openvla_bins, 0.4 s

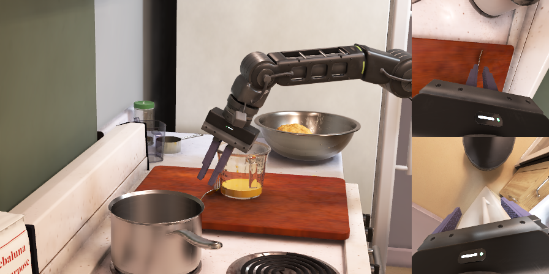R 726 -128 2191, -2 97 25, -76 15 -64, 110. L 4 87 1504, -41 85 32, -86 -48 17, 15. Camera 1481, 2 -97 -25

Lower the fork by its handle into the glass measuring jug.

128 128 128 128 128 128 255 127 134 128 132 129 128 35
